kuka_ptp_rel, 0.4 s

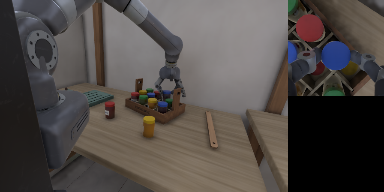R joints 9 52 -50 95 58 58 -16, 582 -429 115, 37 -8 -92, -5 -100 6, 43, tips 0 -34 175, 30 95 176, 0 32 178, -30 95 177. Torso joints 760. Base. Camera -227 -222 364, 94 -8 -33, -7 -100 5

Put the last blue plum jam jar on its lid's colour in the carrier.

PTP_REL {A1 0.78, A2 1.24, A3 1.34, A4 0.21, A5 2.11, A6 -1.41, A7 -1.20}
GRIP(27.8)
